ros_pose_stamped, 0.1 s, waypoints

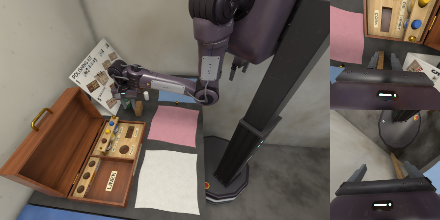R 153 -189 933, 0 0 -100, 0 100 0, 110. L 326 436 941, 0 0 -100, 67 74 0, 34. Base. Camera -237 602 1508, 56 -37 -74, -60 -80 -5
right_pose: {position: {x: 0.1526, y: -0.1893, z: 0.9329}, orientation: {x: 0.000, y: -1.000, z: 0.000, w: 0.001}}
right_gripper: {position: 0.1100}
left_pose: {position: {x: 0.3264, y: 0.4360, z: 0.9406}, orientation: {x: -0.359, y: -0.933, z: 0.001, w: 0.001}}
left_gripper: {position: 0.0345}
base: {forward: 0.0000, left: 0.0000, turn_left: 0.000}

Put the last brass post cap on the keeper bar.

right_pose: {position: {x: 0.1528, y: -0.1887, z: 0.9324}, orientation: {x: 0.000, y: -1.000, z: 0.000, w: 0.001}}
left_pose: {position: {x: 0.3143, y: 0.3700, z: 0.9306}, orientation: {x: -0.359, y: -0.933, z: -0.002, w: 0.000}}
base: {forward: -0.0001, left: 0.0001, turn_left: 0.000}
